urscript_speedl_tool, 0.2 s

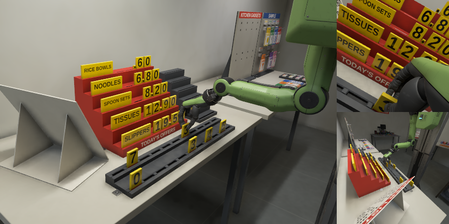R 101 448 1013, -16 99 -5, -79 -10 60, 9, tips 15 35 124, 23 60 125, 6 58 126, -10 40 66. Base. Camera 526, 2 36 93, 100 -7 0

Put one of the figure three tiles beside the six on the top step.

speedl(in_tool([0.000, -0.001, 0.007, 0.00, 0.00, 0.00]), a=5)
rq_move(251)
set_thumb([0.000, 0.013, 0.000])
set_index([0.000, -0.013, 0.000])
set_middle([0.000, -0.016, 0.000])
set_ring([0.000, 0.000, 0.000])
set_base([0.000, 0.000, 0.00])
